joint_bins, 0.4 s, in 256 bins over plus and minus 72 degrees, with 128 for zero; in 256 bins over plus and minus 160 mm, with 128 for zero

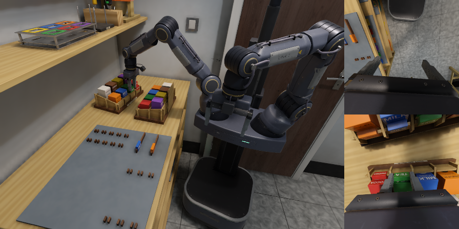R joints 54 25 -46 84 23 58 -18, 90 -678 93, 1 -1 -100, 100 9 1, 41. L joints -41 36 -4 74 -14 83 41, 445 -33 267, 0 0 -100, 0 100 0, 110. Torso joints 498. Base. Camera 981 15 655, -75 -34 -57, -44 90 5

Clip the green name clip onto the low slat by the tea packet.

129 130 129 129 129 126 127 82 128 128 128 128 128 128 128 255 128 128 128 128
